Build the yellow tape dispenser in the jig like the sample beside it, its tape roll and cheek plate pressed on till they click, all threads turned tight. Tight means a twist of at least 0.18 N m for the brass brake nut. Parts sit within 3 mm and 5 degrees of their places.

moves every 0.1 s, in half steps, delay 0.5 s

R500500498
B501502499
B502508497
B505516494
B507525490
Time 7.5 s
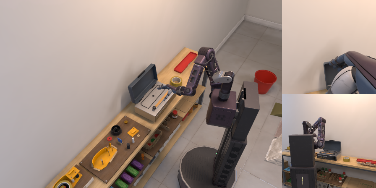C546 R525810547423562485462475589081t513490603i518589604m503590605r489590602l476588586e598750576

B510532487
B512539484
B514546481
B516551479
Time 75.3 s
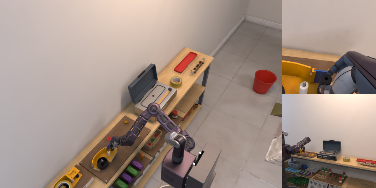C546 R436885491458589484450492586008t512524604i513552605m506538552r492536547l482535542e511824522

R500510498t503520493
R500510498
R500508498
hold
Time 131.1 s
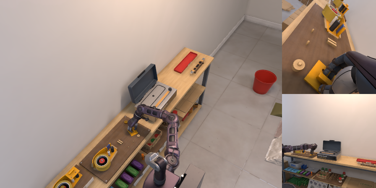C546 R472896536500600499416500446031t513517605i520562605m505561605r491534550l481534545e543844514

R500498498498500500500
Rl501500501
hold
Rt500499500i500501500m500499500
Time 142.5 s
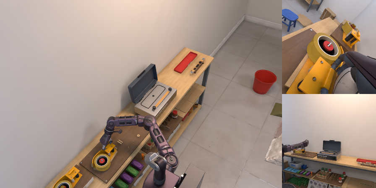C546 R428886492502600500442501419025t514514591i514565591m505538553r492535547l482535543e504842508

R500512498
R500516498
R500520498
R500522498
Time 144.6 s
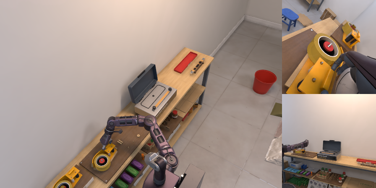C546 R428883492501600501442501418029t512511590i513567590m505538553r491536547l482535543e504841508

Rm500500504l501498503
Rm500501503r500500502l501499502
Rl501499502
hold
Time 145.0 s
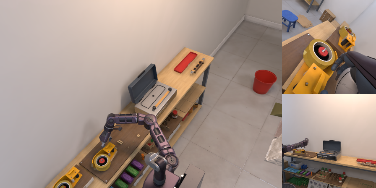C546 R428876491501600501442501418029t512511591i513568591m505536557r491535550l481534545e504837508

R501500496r500500502l500500501
hold
R501500496l500500501
hold
hold
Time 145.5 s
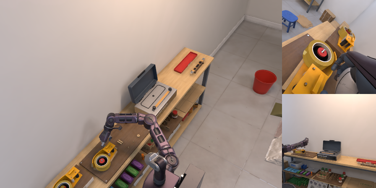C546 R428876491501600501442501418030t512510591i513569591m505537562r491534554l482532549e504837508

hold
Rt501498503i500503505m500500504
Rt503493509i502509511m499503519
Rt501487513i504516513m499522537
Rt499483510i505515508m500544538
Rt499487504i505507503m501548523
Rt499492500i504504500m501531506
Rm501516500
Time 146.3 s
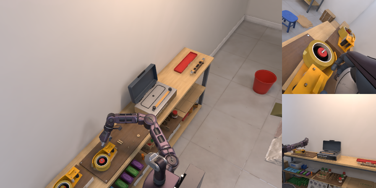C546 R428877491501600501442501418038t514506597i513576599m505537574r491534555l482532550e504837508

hold
R502498502500502500500t500506501i500493501m500493500
R511500522500510500500t500513501i500486501m500489500
R524500547500522500500t500515501i500487501m500489500
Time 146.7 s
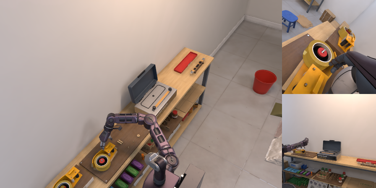C546 R428877491501600501442501418081t513490604i519588605m505585605r491534555l482532550e504837508

R536502577500534502500t499512500i500489500m500488500
R546502597500542502500t499511500i500489500m500488500e562500520
R549502607500546500500t500506500i500490500m500489500
R549502607500546500500t500506500i500496500m500495500
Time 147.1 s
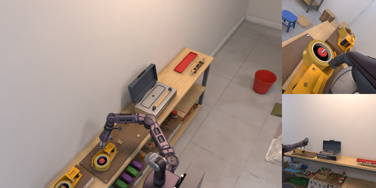C546 R428877493501600501440501420073t513496604i520582606m505582605r491534555l482532550e505837508

R549502607502548500500t501500500m500499500
R549502607502548500500t500507499i500496499m500497499
R549500607500546500500t500502500i500498500m500498500e536502503
R549502605500546500500t500508499i500495499m500495499e524498503
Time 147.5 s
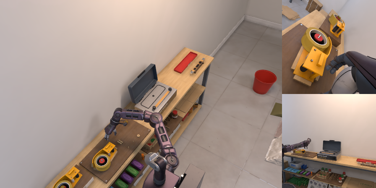C546 R437877512500600500421500439045t512510605i520567606m505568606r491534555l482532550e517838512

R549506605502548500500t500499500i500501500m500500501e522498501
R546516599502548500500m500501500
R532536569502532500500
R518556537
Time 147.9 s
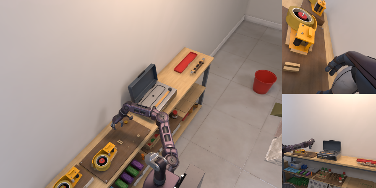C546 R448878537500600499404500473037t513515604i520564605m505564605r491534555l482532550e526840513

R505558511
R500546500
R501526496
R501508496
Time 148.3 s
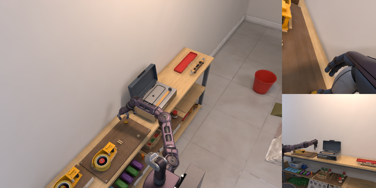C546 R456882554500600500400500499037t513514604i520564605m505564605r491534555l482532550e529841514

hold
hold
hold
R500498498500502500500
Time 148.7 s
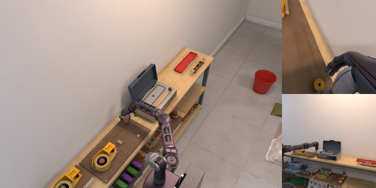C546 R456892556500600500400500500038t513514604i520564605m505565605r491534555l482532550e529845514

R500496498
R500496498500500500500
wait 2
R498506498
R498512498
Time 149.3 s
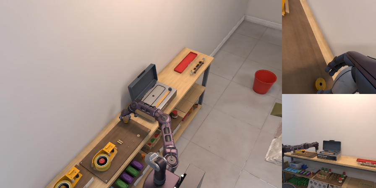C546 R456891556500600500400500501038t513514604i520564605m505565605r491534555l482532550e529845514

R500520498
R500524498
R500522498
R500518498
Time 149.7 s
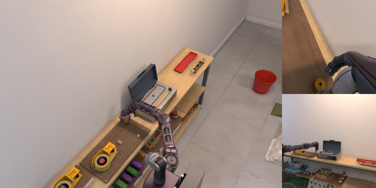C546 R456892556500600500400500500038t513514604i520564605m505565605r491534555l482532550e529846514

R500512498
R500506498
hold
hold
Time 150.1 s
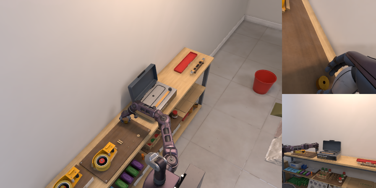C546 R456896556500600500400500500038t513514604i520564605m505565605r491534555l482532550e529848514

hold
Rt500505500i500496500m500495500
hold
Ri500495500m500495500
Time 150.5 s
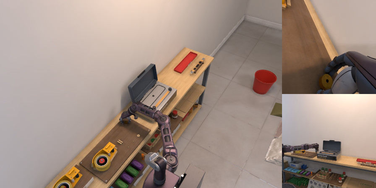C546 R456898556500600500400500500038t513514604i520564605m505565605r491534555l482532550e528849514

Rt500504500i500496500m500495500
Ri500496500m500495500
Rt500503500i500496500m500495500
Rt500504500i500496500m500495500
Rt500499500i500496500m500500499
Ri500495500m500501499
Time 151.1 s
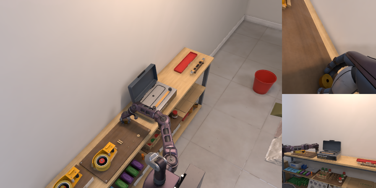C546 R456898556500600500400500500028t513519604i520559605m505559605r491534555l482532550e528849514

Rt500504499i500499500m500497499
Rt501514497i499497499m500493498r500500499l501501499
Rt501515497r500500498l501500498
R498496498t501515496i499495498m500493497
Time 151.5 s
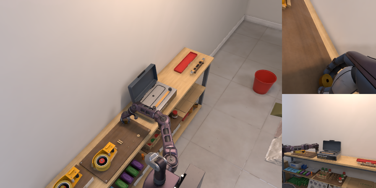C546 R456898556500600500400500500023t513520605i520555605m505555606r491534555l482532550e528849514

R498492498t501515496i499494498m499492497r500500498l501500498
R500476498t501514496r500500498l501500498
R501454496r500500498
R499430492r500500498l500500498e502464498
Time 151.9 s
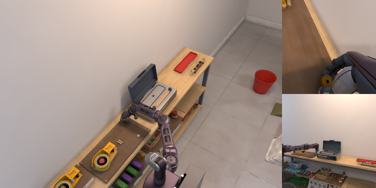C546 R456898556500600500400500500021t513521604i520554605m506555605r491534555l482533549e528849514

R496410485
R486414464500488500500m500491497r500500498l500500498
R474440432500468498500t500516496i500493498m500490497r500500498
R464468405500452498500t501518495i499492498m500489496r500501498l500501498
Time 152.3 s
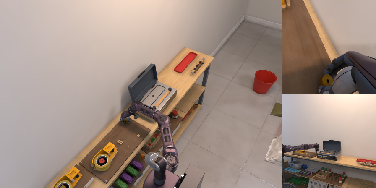C546 R456896556500600500400500500020t513522604i519554605m505555605r491534552l483533547e529847514

R459488392500446500500t501520493i499491497r500501498
R458496390498446500500i499492497m500489495e476496497
R458498390498448500500r500501499l500501499e468494496
R456496387498450500500t501519494e460494495
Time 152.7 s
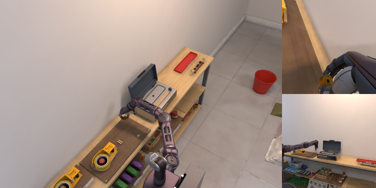C546 R454880552500600500400500495020t513522604i519554605m505555605r492534550l482533545e528840514

R458498390500450500500e459498493
R458498390500448500500t500517495i499494498m499490496r500501499l500501500e451500490
R458498390498448500500t500515496i499495499m499491497e441502486
R458498390498450500500t500514497i499496499e438500482
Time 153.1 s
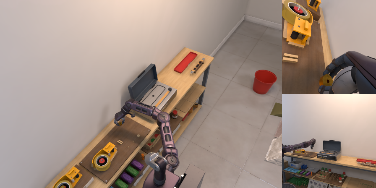C546 R445877528500600500411500455019t513522604i520553605m505555605r492535548l482534543e524839513

R459498392498450500500e432498477
R459498392500450500500t501514496m500491496e429494471
R458496390500450500500e424488462
R458496388500450500500e419490455
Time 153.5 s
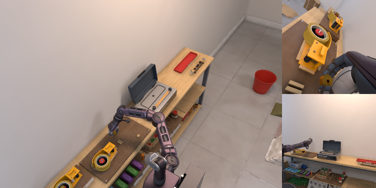C546 R436877505501600500433501426019t513522604i520553605m505555605r492536547l482535543e513838511

R458498390498450500500e416486445
R465504409498458502500t500514496e430486449
R479510445500474502500t500515495i499495498
R493510475500488500500t500517495i499494498m500490496
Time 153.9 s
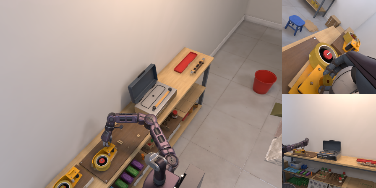C546 R427877483501600500463501407019t513522604i520553605m505555605r492536547l482535543e499837505

R499506492t500514496i499495498m500491496
Ri499496499
hold
hold
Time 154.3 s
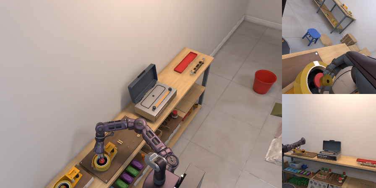C546 R420878465500600500491500400019t513522604i520553605m505555605r492536547l482535543e485835495

R500500498
R500502498
R502506496502500502500
R502508496
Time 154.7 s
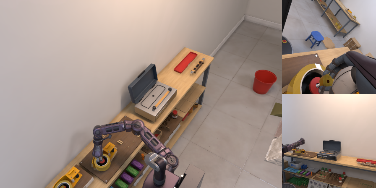C546 R420879465501600500493500400020t513522604i520553605m505555605r492536547l482535543e484835495

R502508496
R500506498
R500504498
R501504496
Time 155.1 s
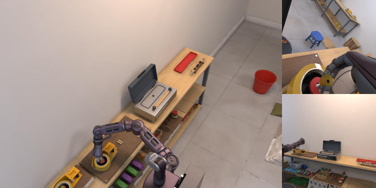C546 R420879464500600500493500400020t513522604i520554605m505555605r492536547l482535543e484836495

R501504496
R500506498
R500508498
R500510498
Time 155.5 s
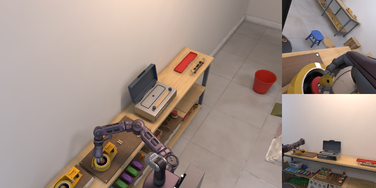C546 R420881464500600500493500400020t513522604i520554605m505555605r492536547l482535543e484836496

R500510498
R500508498
R501504496t500515496i499495499m500490496
Rt501517495i499494498
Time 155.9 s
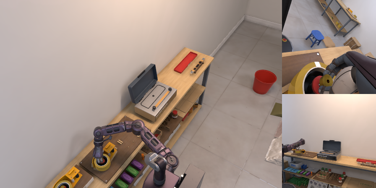C546 R420882464500600500493500400020t513522604i520553605m505555605r492536547l482535543e484837496

R500498498t501520494i499493498m500489495
hold
Rm499488495
R500500498
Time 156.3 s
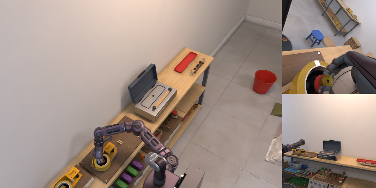C546 R420884464500600500493500400019t513522604i519553605m505554605r492536547l482535543e484838496

hold
hold
Rt500515496i500496499m500490496
R501500496500506500500t500513497i500497499m500491497
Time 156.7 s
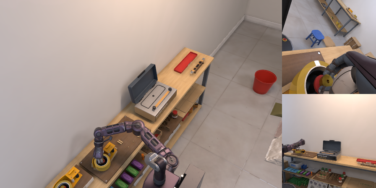C546 R420884464500600500493500400019t513522604i519553605m506554605r492536547l482535543e484838496

R499500496500522500500m500492497
R498500498500542500500t500513497
R498500498500566500500
R498500498500584502500i499498500e557458527
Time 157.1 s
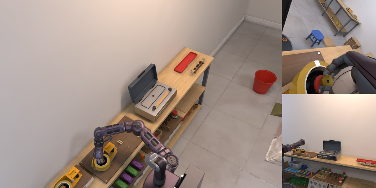C546 R420884464500600500493500400019t513522604i520553605m505554605r492536547l482535543e484838496

R500500498500594502500t501514496i499497499
R500500498500600500500t501515496i499496499m499491496
R499500496500596500500t502516496i499495499m499489496e522394467
R499500496500588502500
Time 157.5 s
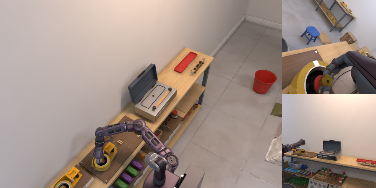C546 R420884464500600500465500406020t512521605i520553605m505554605r492536547l482535543e490836500

R500500498500576502500
R500498500500562500500e475398396
R502500500500554500500e478434419
R500500498500550500500e485470456
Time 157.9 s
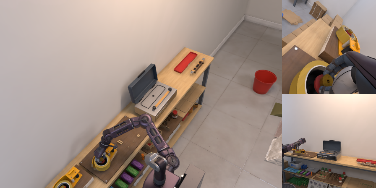C546 R420884464500600501414500448019t512522604i520553605m505555605r492536547l482535543e498820499

R500500498500546500500t501513496e492496487
R498500500500540500500t502515496i499494498m500488495e495510505
R500500498500536502500e496514514
R500498498500534502500m500489495e494516513
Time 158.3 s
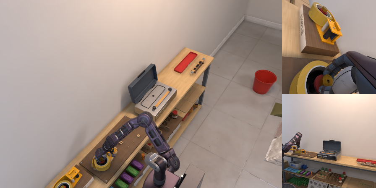C546 R420884464500600501400500492019t512522604i520553605m505555605r492536547l482535543e495800481

R500498498500534500500e491516511
R500500498500536500500t501513496i500496498e487518508
R500500498500556500500t500510497i500497499m500491496e477530509
R501498496500582500500e461546507
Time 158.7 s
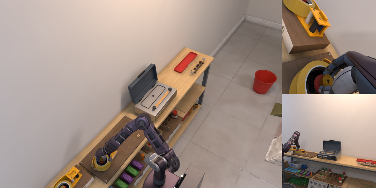C546 R420884464500600500402500518019t513522604i519553605m505555605r492536547l482535543e493800480

R501498496500598500500t501512497i499496499
R502498496500602500500t502514497i499495499m499489496
R502498496500602500500t502515496e443496424
R502498496500602500500m499488495e448494417
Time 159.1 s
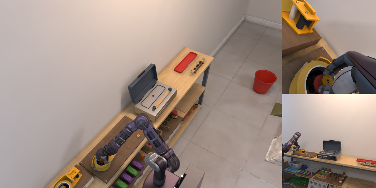C546 R420884464499600500413499548020t513522604i520553605m505555605r492536547l482535543e491804482

R501498496502588500500i499494498e457500428
R501498496502566500500e469502442
R501498496500538502500
R501498494
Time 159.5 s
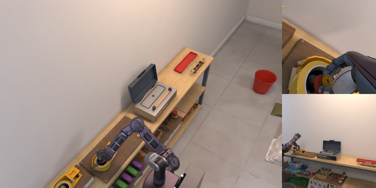C546 R420884464500600500456500590020t513522604i520554605m505555605r492536547l482535543e480808475

hold
hold
hold
hold
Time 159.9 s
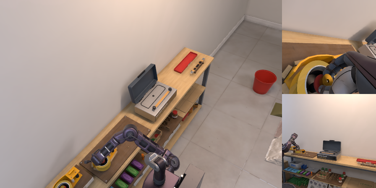C546 R420884465500600501512500599019t513523604i520554605m505555605r492536547l482535543e473808463

hold
hold
R500498498500500500500
hold
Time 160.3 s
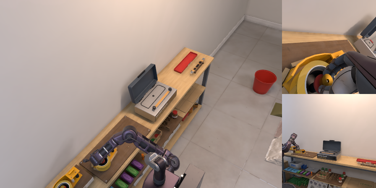C546 R420884465499600500513500599019t513523604i520554605m505555605r492536547l482535543e473808463

hold
R501498496
R500498498500500500500
hold
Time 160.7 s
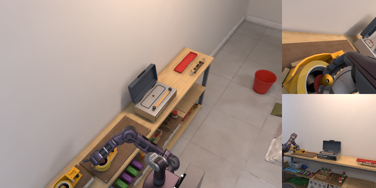C546 R420884465499600500513500599019t513523604i520554605m505555605r492536547l482535543e473809463

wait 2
R502498496500494500500t500512497i499495499m500490496
R501498494500484500500t500505499i500498500m500496499
R501498494500462500500t500499500i500501500m500501500e515498528
R501498496500440500500t499497500i500502500m500503500
R501500496500418500500t499495500i500504500m500504500
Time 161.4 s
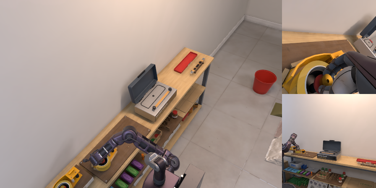C546 R420884465499600501514500599019t513523604i520554605m505555605r492536547l482535543e473809463

R500498498500402498500t499494500i500506500m500505500r500499503l500498502e550492569
R502498496500394498500t499496500m500505500l501498503e557516594
R502500498500392500500m500503500r500498506l501498505
R500500500498392500500m500501500r500500503
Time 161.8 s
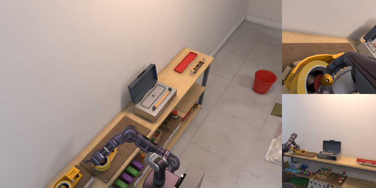C546 R420884464499600501496499600022t514522604i520556606m505557606r492536547l482535543e476808467

R500500500500394500500m500499500r500500503e562524568
R500500498500398500500t500501500r500500502l500500501
R502500498500402500500l500500502
R500500500498410498500e528530536
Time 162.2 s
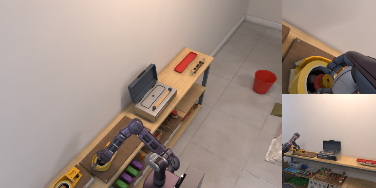C546 R420884464500600501426500568034t513516604i520562606m505563605r492535550l482533546e487809484

R498500500500416500500r500500501
R498500498500418500500
R500500498500412500500
R500500498500404500500r500499501
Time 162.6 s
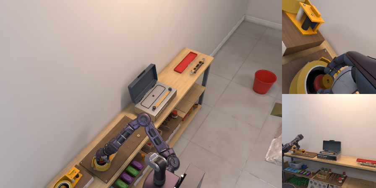C546 R420884464500600501400500509033t513516604i520562606m505562605r492535554l482533548e497815496

R500500498500398500500e460572497
R501500496500396500500
R501498496500406500500
R501500496500424500500e448510463
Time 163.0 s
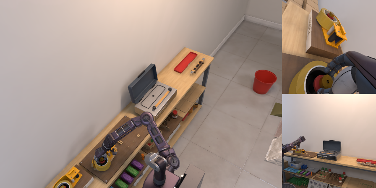C546 R420884464500600500412500452033t513517604i520562606m505562605r492534555l482533550e499828503

R502500498502452500500
hold
hold
R500498498500500500500
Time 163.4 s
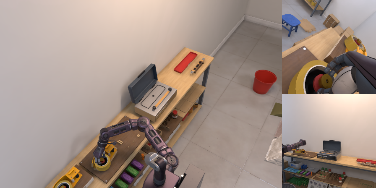C546 R420884464500600500472500404033t513517604i520562606m505562605r492534556l482533550e489840500

hold
hold
Rt500505500i499494500m500495500
hold
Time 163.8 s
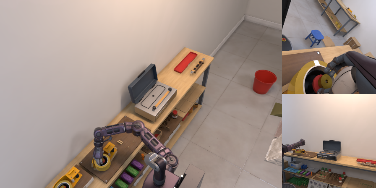C546 R420884464500600500493500400033t513517604i520562606m505562605r492534556l482533550e484840496

Rt500505500i500494500m500495500
Rt500499500i500494500m500494500
Ri500494500m500495500
R501500496i500494500m500494500
